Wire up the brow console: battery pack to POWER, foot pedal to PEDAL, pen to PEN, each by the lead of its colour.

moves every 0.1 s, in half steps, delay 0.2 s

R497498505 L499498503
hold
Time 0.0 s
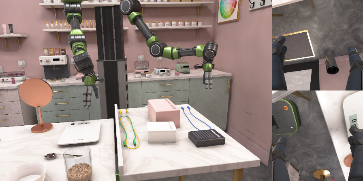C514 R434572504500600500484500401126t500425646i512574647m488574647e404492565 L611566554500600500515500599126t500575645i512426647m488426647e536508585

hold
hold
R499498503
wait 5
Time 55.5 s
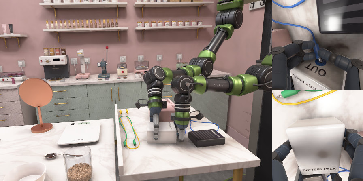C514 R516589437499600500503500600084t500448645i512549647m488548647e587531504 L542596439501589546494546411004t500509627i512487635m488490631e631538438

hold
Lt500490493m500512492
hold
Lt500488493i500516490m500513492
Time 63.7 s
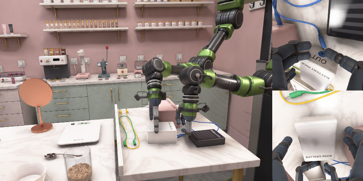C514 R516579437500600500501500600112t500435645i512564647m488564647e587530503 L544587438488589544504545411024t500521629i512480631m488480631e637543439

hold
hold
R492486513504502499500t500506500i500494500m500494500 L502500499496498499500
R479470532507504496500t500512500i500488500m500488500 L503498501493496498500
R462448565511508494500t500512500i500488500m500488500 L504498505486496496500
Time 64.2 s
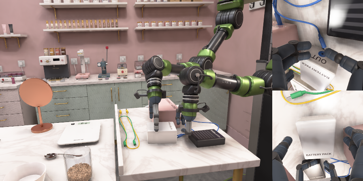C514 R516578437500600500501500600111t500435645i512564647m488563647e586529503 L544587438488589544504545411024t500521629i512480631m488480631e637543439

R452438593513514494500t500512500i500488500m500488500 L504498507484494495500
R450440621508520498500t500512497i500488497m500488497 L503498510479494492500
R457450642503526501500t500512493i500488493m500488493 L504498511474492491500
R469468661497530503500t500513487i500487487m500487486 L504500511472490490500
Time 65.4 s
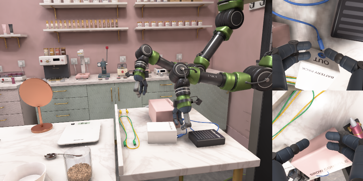C514 R501567503500600500540500592029t500476629i512522631m488523631e588543533 L544588441498600508519508402024t500521629i512480631m488480631e631538448

Rt500506497i500495498m500495498
Rt500499501i500499500m500499500
R503500503t500499501
hold
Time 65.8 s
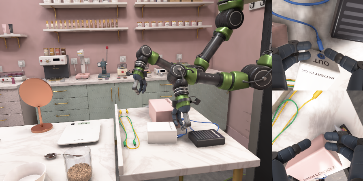C514 R501567510500600500544500590022t500481628i512519630m488519630e589544536 L544589441499600505520505402024t500521629i512480631m488480631e630538449

hold
hold
hold
R503500497
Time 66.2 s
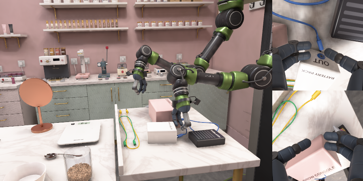C514 R501567510500600500544500590024t500479629i512520630m488520630e589544536 L544589441499600505520505402024t500521629i512480631m488480631e630538449

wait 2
L506518498
L506536498
L506546498
L504546499498500501500
L504542499
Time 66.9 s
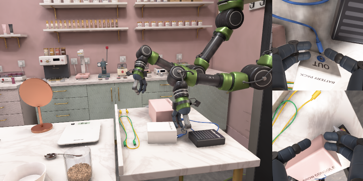C514 R501567510500600500544500590024t500479629i512520630m488520630e589544536 L544593441499600505521505402024t500521629i512480631m488480631e630538449

R504500499 L504538499
L506528498
hold
Lt500500501
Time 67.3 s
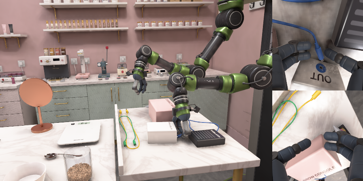C514 R501567510500600500544500590024t500479629i512520630m488520630e589544536 L544599441499600504521504402024t500521629i512480631m488480631e630538449

hold
Lt500501502
hold
Lt500498502i500504500m500504500
Lt500497502i500505500m500505500
Li500505500m500505500
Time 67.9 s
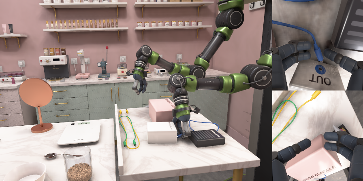C514 R501567510500600500544500590024t500479629i512520630m488520630e589544536 L544599440499600504521504402023t500520628i512480631m488480631e630538449

Lt500496501i500505500m500505500
Lt500496501i500505500m500505500
Li500505500m500505500
Lt500497501i500505500m500505500
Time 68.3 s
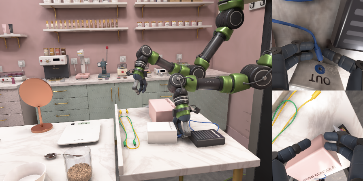C514 R501567510500600500544500590024t500479629i512520630m488520630e589544536 L544599440499600504521504402013t500516628i512486631m488486631e630538449

Lt500502501i500501500m500505500
Li500499499m500505500
Lt500499500i500502499m500501499
L504508501t500495498i500506497m500503497
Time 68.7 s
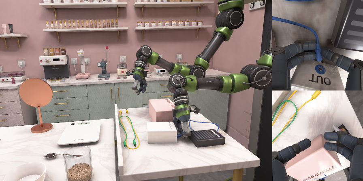C514 R501567510500600500544500590024t500479629i512520630m488520630e589544536 L544599441499600504521504402008t500515628i512489631m488491631e630538449

Lt500491496i500509496m500506496
Lt500490496m500507496
Lt500491496i500508496
hold
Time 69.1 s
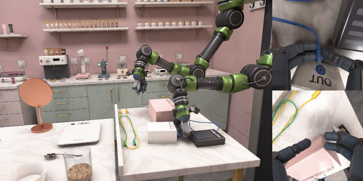C514 R501567510500600500544500590024t500479629i512520630m488520630e589544536 L544599441499600504521504402005t500513627i512491630m488492630e630538449

hold
Rt500491500i500509500m500509500 L504504501
R503500495t500483507i500517507m500517507 L504500501
R502502487500498500500t500480515i500523516m500523516 L504496501
R502502474500494500500t500477514i500526514m500526514 L504490501
R502502466501492502500t500475509i500523508m500523508 L504486499
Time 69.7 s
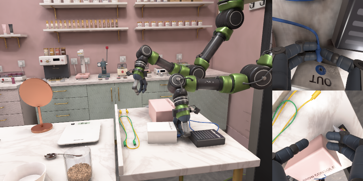C514 R501567510500600500544500590047t500467634i512531635m488531635e589544536 L544599441499600504521504402005t500513627i512491630m488492630e630538449

R500500454503490501500t500479503i500520502m500520502 L506482498502502499500
R500502422503484501500t500486501 L505480496504506501500
R499506385503476501500 L506480494509512503500
R498510349503468503500m500502500 L508486491514520504500
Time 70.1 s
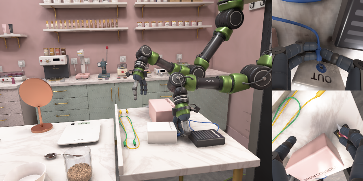C514 R501567505500600500540500591104t500439646i512560647m488560647e588543533 L544597441499600505520505402004t500513627i512491630m488492630e630538449

R500512330503464503500 L509494489518526505500
R506516320505462503500 L511500488520530504500
R513520317504462501500 L511500488522532503500
R527524321504466499500 L511502488523534505500
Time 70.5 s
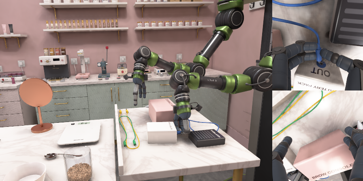C514 R500569482499600502524498597112t500435646i512564646m488564647e584536522 L545595440498599512509512401004t500513627i512491630m488492630e634541447

R540526330503470497500 L508502487521534506500
R559528349499478496500 L509502489518532505500
R574528369493486498500 L509502489516528503500
R573526401491494499500 L508502491512522505500
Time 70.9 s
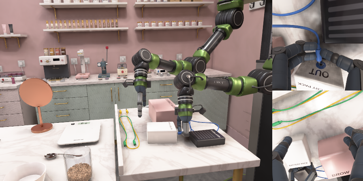C514 R503572454499600505506495600112t500435646i512564646m488564647e581527507 L546595439499597524491524403004t500513627i512491630m488492630e637543444

R564520429491498499500 L506502492509516503500
R541512458 L506502494
R522506478
hold
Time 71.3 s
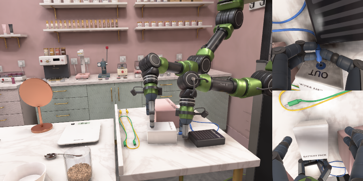C514 R514576439500600501502499600112t500435646i512564646m488564647e586529503 L547595438501595530479530407004t500513627i512491630m488492630e638544442

hold
L505502496
hold
R504504499
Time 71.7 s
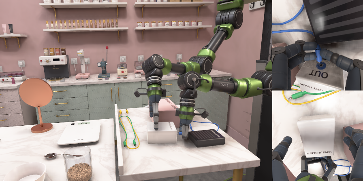C514 R516577437500600500502500600112t500435646i512564646m488564647e586529503 L547595438501595531478531407004t500513627i512491630m488492630e638544442

R503520497 L505502496500500500500
R503538497501498502500
R503550497
R501554497
R501552497
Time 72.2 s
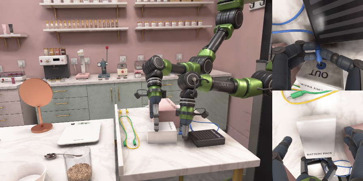C514 R516580437500600500502500600112t500435646i512564646m488564647e587530503 L547595438501595531478531408004t500513627i512491630m488492630e638544442

R501546497
R501532497
hold
hold
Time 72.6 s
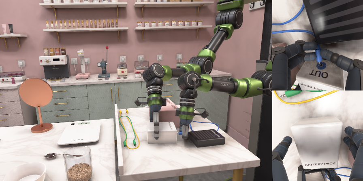C514 R516588437500600500501500600112t500435646i512564646m488564647e587530503 L547595438501595531478531408004t500513627i512491630m488492630e638544442

R504504499
hold
hold
Rt500503500i500495500m500496500
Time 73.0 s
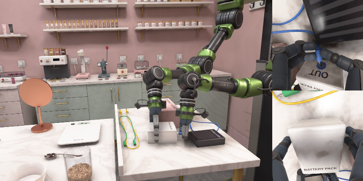C514 R516589437500600500501500600112t500435646i512564646m488564647e587530503 L547595438501595531478531408004t500513627i512491630m488492630e638544442

Rt500504500m500495500
Ri500495500m500495500
Rt500504499i500494500m500495500
Rt500504499i500494500m500495500
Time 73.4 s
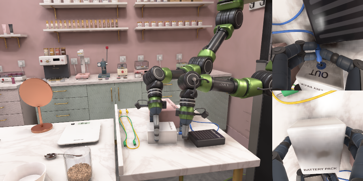C514 R516589437500600500501500600104t500438646i512559646m488560646e587530503 L547595438501595531478531408004t500513627i512491630m488492630e638544442

Rt500504500i500494500m500495500
Rt500506500i500494500m500495500
Rt500506500i500494500m500494500
Rt500505500i500499500m500494500
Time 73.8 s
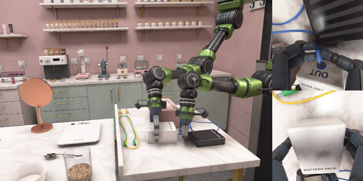C514 R516589437500600500501500600093t500443645i512553646m488554646e587530503 L547595438501595531478531408004t500513627i512491630m488492630e638544442

Rt500505500m500494500
Rt500507501i500494501
Rt500520499i500483500m500485500
Rt500532496i500473498m500475499
Rt500536494i500471497m500472498
Rt500536494i500469497m500470497
hold
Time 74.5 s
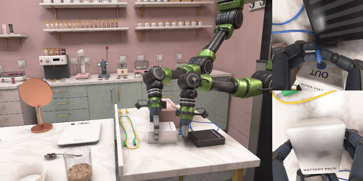C514 R516589437500600500501500600084t500449645i512550646m488550646e587530503 L547595438501595531478531408004t500513627i512491630m488492630e638544442

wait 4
L504504492501498502500
L501506491499496503500
hold
L502504493499496503500
hold
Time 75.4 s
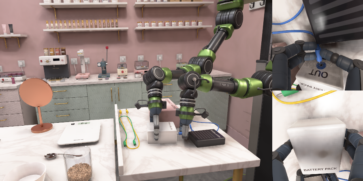C514 R516589437500600500501500600084t500450645i512550647m488550646e587530503 L547595437500595531478531407004t500512627i512490630m488492630e638544442

hold
hold
L498504494
L496504495
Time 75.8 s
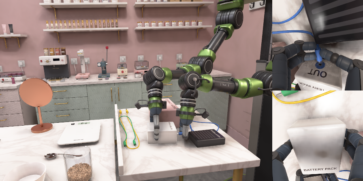C514 R516589437500600500501500600084t500450645i512550647m488550646e587530503 L547595437499595531479530407004t500512627i512489630m488492630e639544442

L492504494
L492504494
L492502496
L495500497
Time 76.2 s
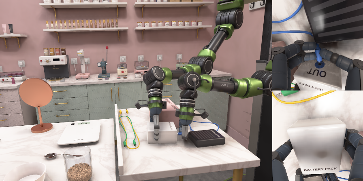C514 R516589437500600500501500600084t500450645i512550647m488550646e587530503 L545595437499595531479530407004t500512627i512489630m488492630e638544442

L497500497
hold
hold
hold
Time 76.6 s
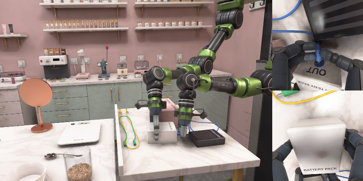C514 R516589437499600500501500600084t500450645i512550647m488550646e587530503 L545595437499595531479530407004t500512627i512491630m488492630e637543442

L501500497
hold
L499500498
hold
L499500498
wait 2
R506502498t500535494i500471496m500471497 L496500499t500488492i500512493m500511493
R510502499t500534495i500471497m500472498 L491500499t500487492i500513493m500512493
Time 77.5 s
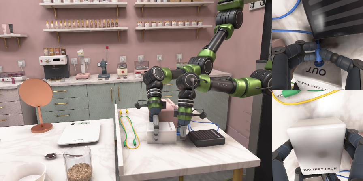C514 R516589437499600500501500600084t500450645i512550647m488550646e587530503 L544595437499595531479530407004t500512627i512491630m488492630e637543442

R512502498 L487500498m500513492
R514502498t500533495i500472497m500473498 L483498499
R516502499t500532495i500473497 L481496500t500490495i500511494m500511494
R520502498 L479496500t500492495i500510494m500510494
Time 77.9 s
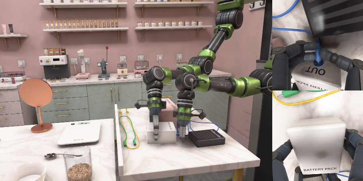C514 R515589437499600500501500600084t500450645i512550646m488550646e587530503 L543596437500595531479530407002t500510626i512492631m488491631e635542442

Ri500473498m500474498 Lm500511494
hold
Lt500491495i500511493m500512493
hold
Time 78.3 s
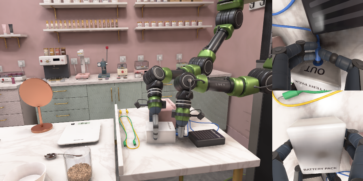C514 R515589437498600500502500600084t500449645i512550646m488550646e587530503 L542596437500595531479530407002t500510626i512491631m488491631e634541441

R516506497 L494494500t500490494i500512492
R511506496 L500494500
R510506497 L502496499t500489493i500513491m500513492
hold
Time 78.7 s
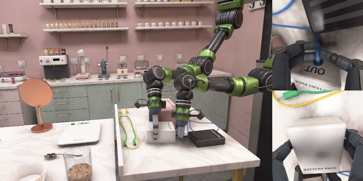C514 R515589437498600501502499600084t500450645i512550647m488550646e587530503 L542596437499595531479530407002t500510626i512491632m488491631e635541442

hold
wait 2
R512502498 L494496500
R516502497 L489496499
R518502498 L485496500
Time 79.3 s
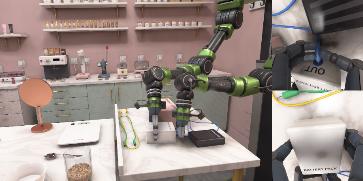C514 R515589437499600500501500600084t500450645i512550647m488550646e587529503 L542596437499595531479530407002t500510626i512491631m488491631e635541441

R522502497 L481496500
R526504496 L479494500
R528506497 L477494499
R532508496 L473492500
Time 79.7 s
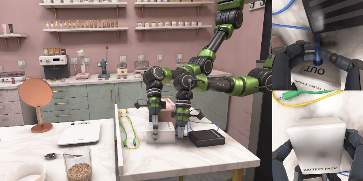C514 R515589437498600500502500600084t500450645i512550647m488550646e587530503 L542596437500595531480530407002t500510626i512491631m488491631e634541441

R535510497 L471492501
R537512497
hold
hold
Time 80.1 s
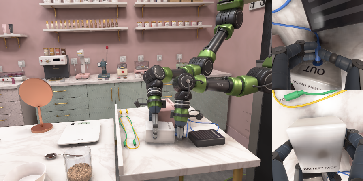C514 R515588437496600500502500600084t500449645i512550646m488550646e588531503 L541596437500595531480530407002t500509625i512491632m488490630e633540441

R533518498
R522516497 L487488498
R512514498 L497488499
R512512498 L499490498
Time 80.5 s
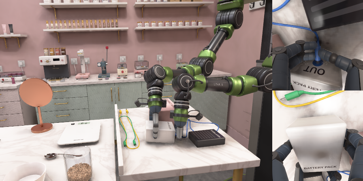C514 R515588437496600500502500600084t500449645i512550646m488550646e588531503 L541597437500595531480530407002t500509625i512490633m488491630e633540441

R512508498
hold
hold
hold
